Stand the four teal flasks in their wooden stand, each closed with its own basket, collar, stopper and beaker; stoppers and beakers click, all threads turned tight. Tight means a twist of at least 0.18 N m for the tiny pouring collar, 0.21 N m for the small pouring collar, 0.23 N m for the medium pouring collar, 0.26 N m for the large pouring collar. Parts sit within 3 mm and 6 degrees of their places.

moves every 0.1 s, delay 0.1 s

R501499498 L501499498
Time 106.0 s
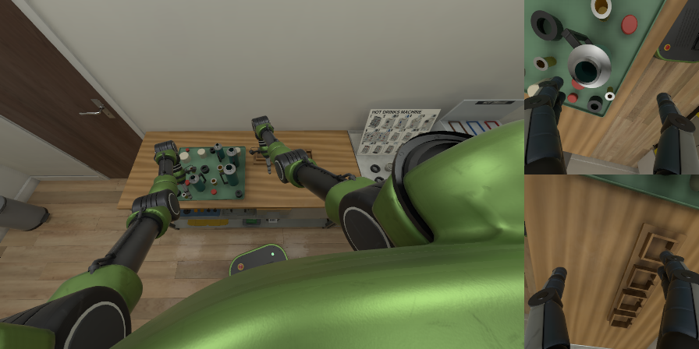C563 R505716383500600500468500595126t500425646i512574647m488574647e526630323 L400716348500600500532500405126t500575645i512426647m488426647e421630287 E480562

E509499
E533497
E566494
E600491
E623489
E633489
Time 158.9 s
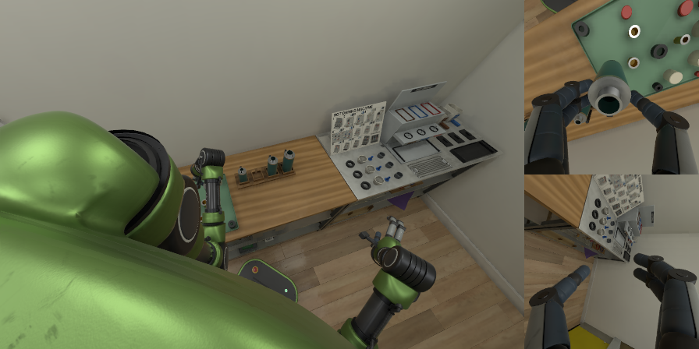C558 R608658289554545571527411536062t500460646i512539647m488539647e538655193 L441684356499600501402499520047t500531645i512467647m488468647e458658270 E531558

L558487549511497499500
L557487549514496498500
L557487549513494496500
L557488549511493495500
L557493550506491495500
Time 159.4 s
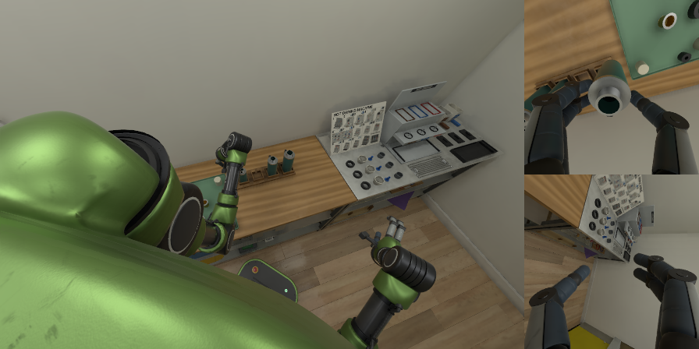C558 R608658289553545571527411536062t500460646i512539647m488539647e538655193 L466679378501598518401499512047t500531645i512467647m488468647e462656288 E531558

L556501550503490495500
L553515547499489495500
L548530543496488496500
L537545533491486497500
L526554523487484499500
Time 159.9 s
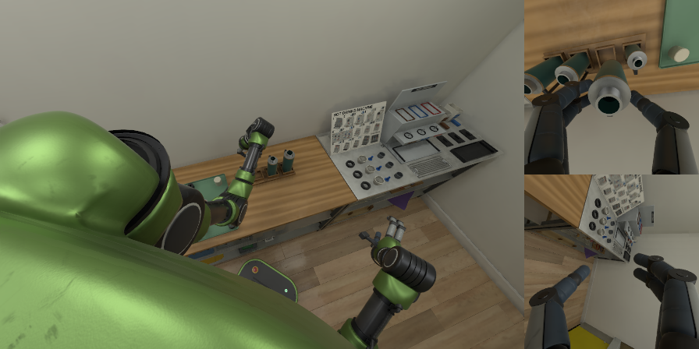C558 R608658289553545571527411536062t500460646i512539647m488539647e537655193 L489688397503599516400504495047t500531645i512467647m488468647e473648310 E531558

L514553512487484501500
L506546505489487501500
L501533501492492501500
L500521499495496500500
L500511499
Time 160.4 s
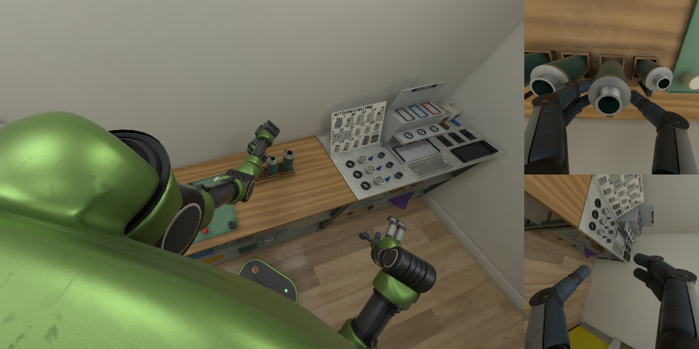C558 R608658289553545571527411536062t500460646i512539647m488539647e537655192 L493707401500600500403500477047t500531645i512467647m488468647e479637324 E531558

hold
hold
L499499499
hold
hold
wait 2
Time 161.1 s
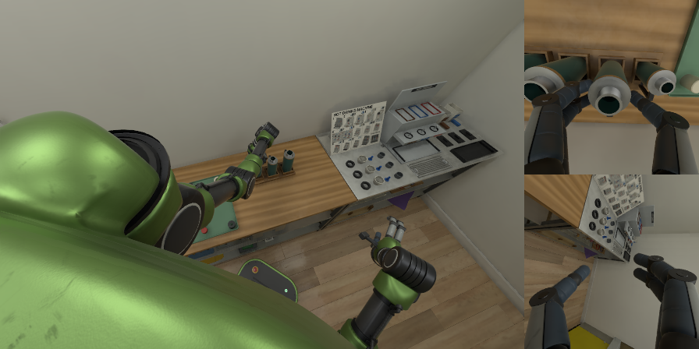C558 R608658289553545571527411536062t500460646i512539647m488539647e537655192 L492709401500600500403500477047t500531645i512467647m488468647e479637325 E531558

hold
L500498498
hold
L500498498
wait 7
L499500499501501499500
L499503499502503499500
L498505499
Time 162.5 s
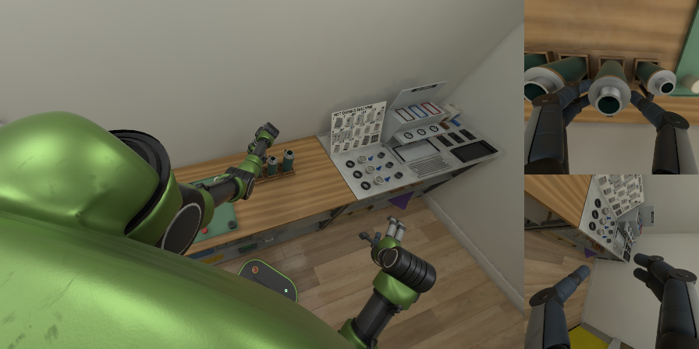C558 R608658289553545571527411536062t500460646i512539647m488539647e537655192 L492709401501600501402501478047t500531645i512467647m488468647e478638324 E531558

L499507498
L499507498
L500508498
L500507499
L500507499
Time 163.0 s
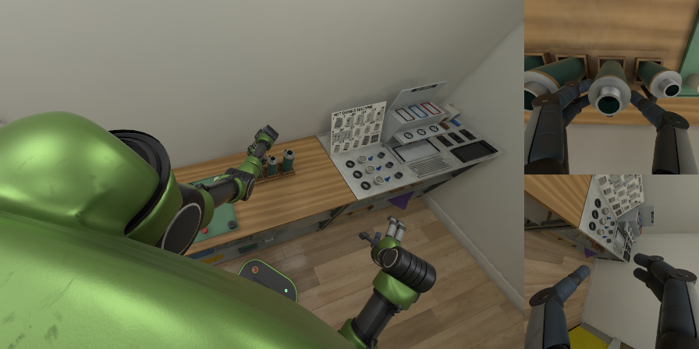C558 R608658289553545571527411536062t500460646i512539647m488539647e537655192 L492713400501600501402501480047t500531645i512467647m488468647e478638324 E531558

L500504499
hold
hold
Lt500484496i500516496
hold
L499499499
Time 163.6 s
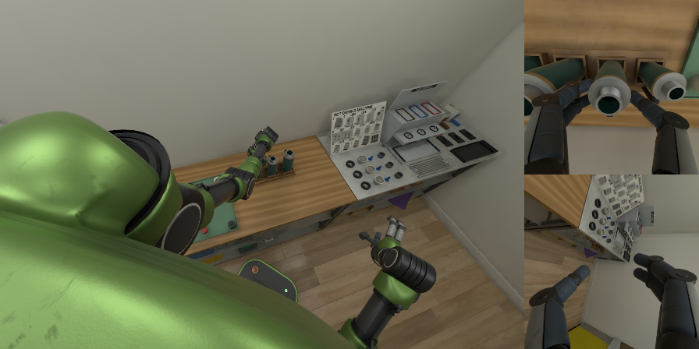C558 R608658289553545571527411536062t500460646i512539647m488539647e537655192 L492714400501600501402501480047t500531645i512467647m488468647e479637325 E531558

L499502499
L500505499
L500506499
L500506499
L500504499
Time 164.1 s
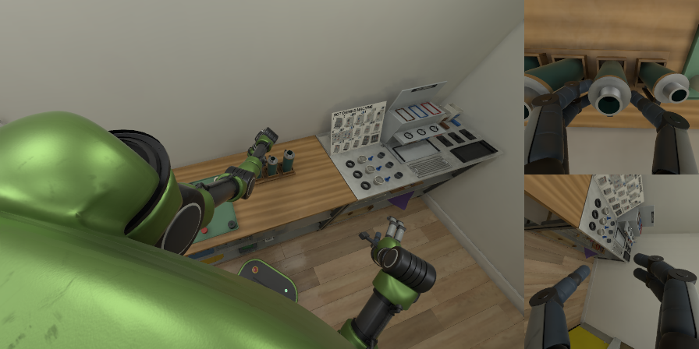C558 R608658289553545571527411536062t500460646i512539647m488539647e537655192 L492717400501600501402501480046t500531645i512468646m488468647e479637326 E531558

L500503499
hold
hold
L499500498
hold
hold
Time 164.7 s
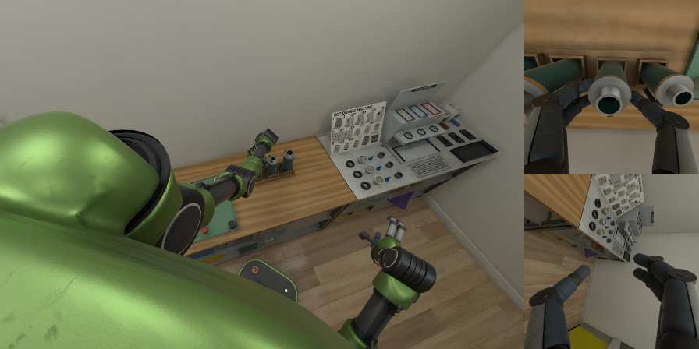C558 R608658289553545571527411536062t500460646i512539647m488539647e537655193 L492718401501600502402501480046t500531645i512468646m488468647e479636326 E531558

Lt500492499i500508499m500507499
L500499499t500499500i500500501m500501500
L500497499t500501500i500498500m500498500
L500494499t500502500i500497500m500497500
L500487499t500503500i500496500m500496500
L499477498500501500500t500507500i500494500m500494500
L494467493500503500500t500507500i500496500
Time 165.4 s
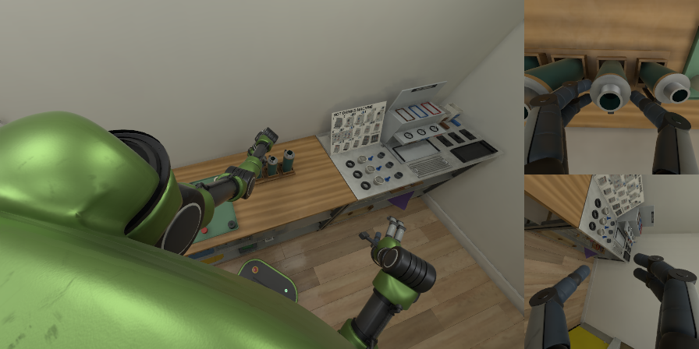C558 R608658289553545571527411536062t500460646i512539647m488539647e537655192 L492714400501600501402501480055t500536645i512463647m488464647e479637324 E531558

L487461486500506500500t500505500
L472468471500508500500
L458480458500510500500
L449495448499511500500
L445504445499510500500
